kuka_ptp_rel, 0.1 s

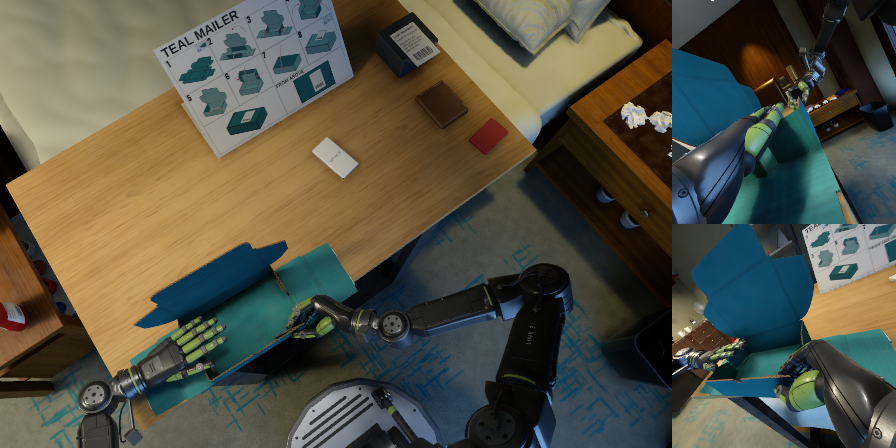R joints 43 60 -85 126 156 27 -25, 397 -60 50, 12 89 -44, 99 -13 0, 3, tips 15 39 123, 21 57 125, 4 57 124, -12 57 122, -27 55 109. L joints 46 39 -58 63 139 -74 -92, 467 134 5, -14 -62 -77, -4 79 -62, 29, tips 55 -104 74, 27 -143 97, 5 -154 102, -18 -145 98, -40 -124 85. Torso joints 359. Base. Camera 264 -67 1125, 25 -18 -95, -58 -81 1

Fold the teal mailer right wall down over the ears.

R: GRIP(0.0)
R: SET_thumb({thumb_x 0.0, thumb_y 1.9, thumb_z -1.0})
R: SET_index({index_x 0.0, index_y -1.0, index_z 0.0})
L: PTP_REL {A1 -0.16, A2 -0.28, A3 -0.03, A4 0.31, A5 -0.21, A6 0.51, A7 0.16}
L: SET_little({little_x -0.6, little_y 1.1, little_z 1.2})
